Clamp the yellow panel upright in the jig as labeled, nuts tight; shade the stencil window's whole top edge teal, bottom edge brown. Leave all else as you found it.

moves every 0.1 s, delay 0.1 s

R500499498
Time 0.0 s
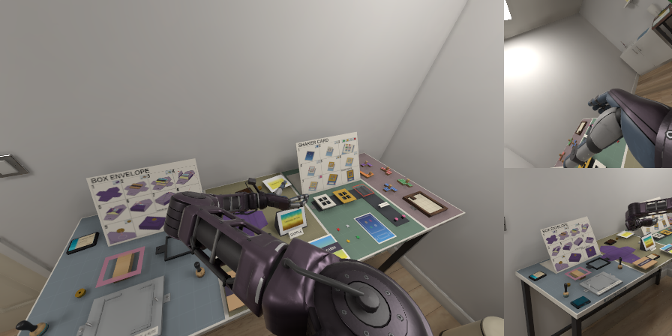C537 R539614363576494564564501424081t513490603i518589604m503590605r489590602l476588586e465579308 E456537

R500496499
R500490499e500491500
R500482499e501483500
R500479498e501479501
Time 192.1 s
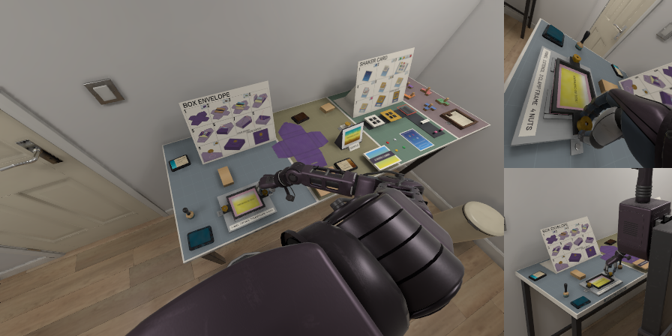C557 R513673326501600499405501530018t509526604i521555606m506557606r492534552l482533548e584599290 E471557

R500498501501518500500t507509497i498494498m499493497r500500498
Rt507506499i498495499m499494498r500500498l500500498
Rt506505499m500495498r500500498l500500498
Rt505506499m500494498r500501498
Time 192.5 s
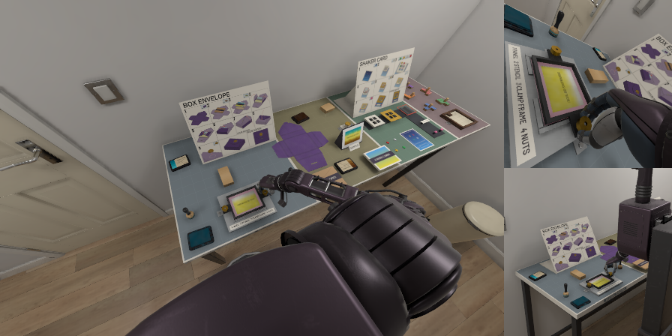C557 R513673326500600500415500552019t511525604i521556606m505557606r492534550l482533546e584605280 E471557

Ri498494498l500501499
hold
R499500500500506500500r500501499
R499500500500520500500t504507498
R500499500501525500500t504509497i498493498
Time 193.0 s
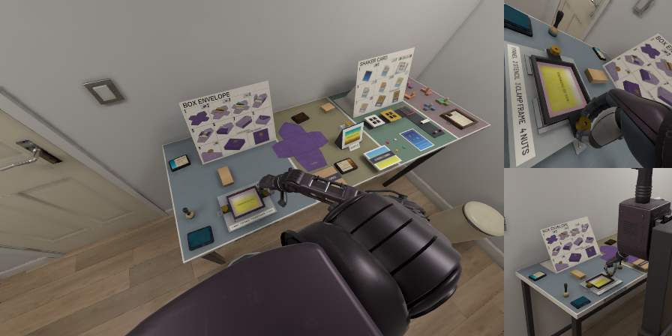C557 R513673326500600500416500554019t512524605i521556606m505556606r492535549l482534544e584606279 E471557

R500499500501518500500t504510497m500494498r500501499l500501499
R499500499t504512497i498491498
Rt505515495i498489497m500493497
Rl500500499
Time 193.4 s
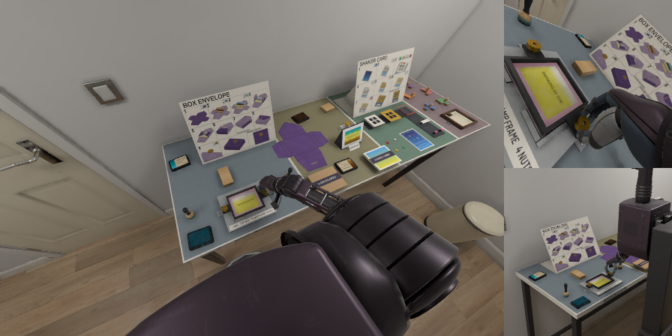C557 R513673326500600500431500572018t512525604i521556606m505555605r492536548l482535544e580613269 E471557

Rm500494498
Rt505514496
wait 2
Rt503508498i498494499m500497499
Rt500501500i500499500m500499500
Rt500498500i500502500m500502500
Rt501496500i500504500m500504500
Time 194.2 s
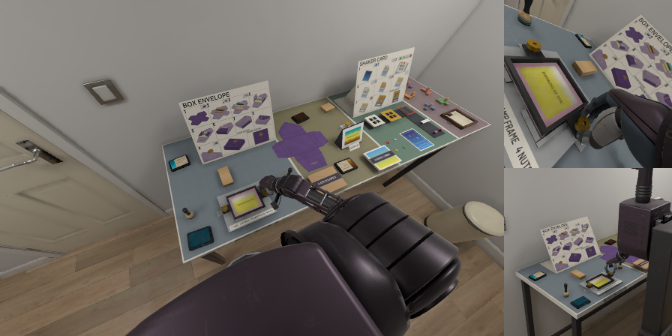C557 R513673326500600500431500572019t511524604i521557606m505555605r492536547l482535543e580613269 E471557

Rt501494500i500507500m500506500r500500501l500500501
Rt501494500i499505499m500507500l500499503
Rt501496500i499502499m500503500r500498505
Ri499499499r500499503l501498504
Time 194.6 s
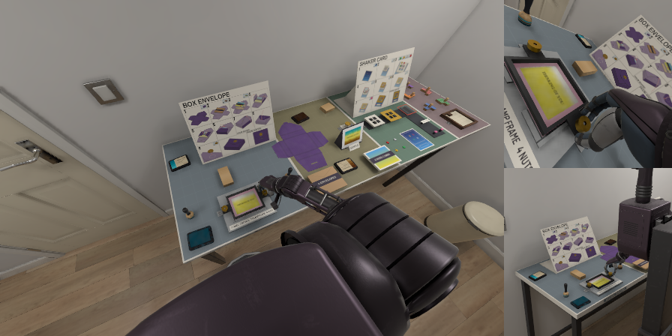C557 R513673326500600500431500572030t512519604i521563606m505561605r492536548l481535544e580613269 E471557

R499495500l500500503
R499486500r500500502
R496482499500497500500t500499500i500501500m500501500l500500501
R490488496500490500500l500500501
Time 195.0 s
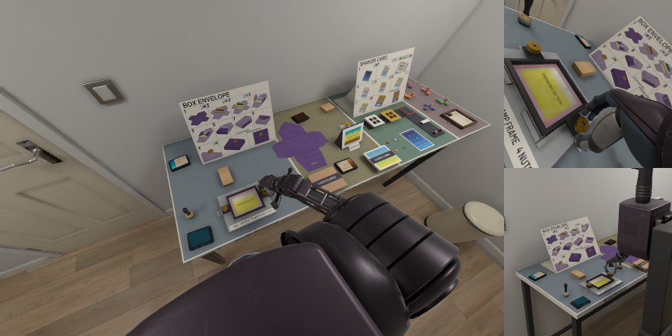C557 R513671326500600500431500572032t513517604i520562605m505562605r492535552l481534548e581612269 E471557

R484496493500483500500r500499503l501499502e501494517
R481500493500480500500r500500502
R480500492499480500500
R481499492500480500500r500500501
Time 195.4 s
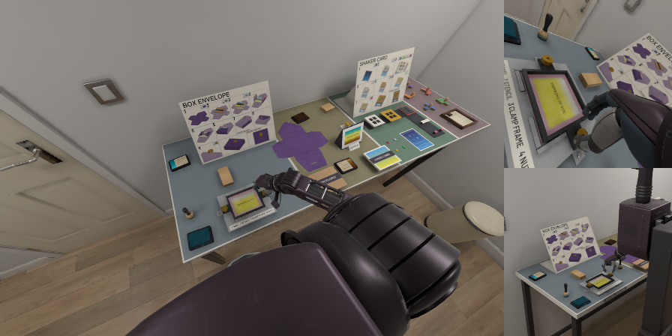C557 R508668324500600500418500558034t512516604i520563605m505563605r492534555l482533550e582610275 E471557

R481499492500480500500
R481500492500480500500
R481500492500480500500
R481500492500480500500
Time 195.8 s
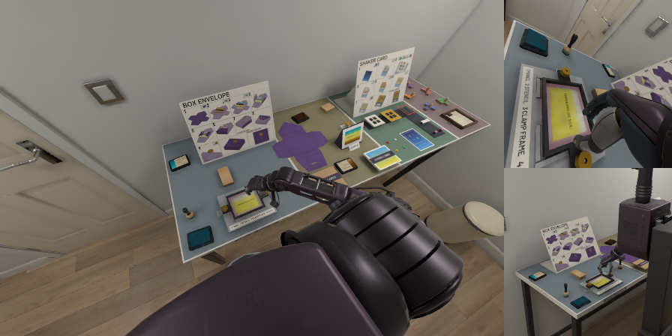C557 R501668321500600500406500534034t512516604i520563605m505563605r492534555l482533550e579608284 E471557

R481499492500480500500
R481499492499480500500
R481499492499480500500
R481500492500480500500
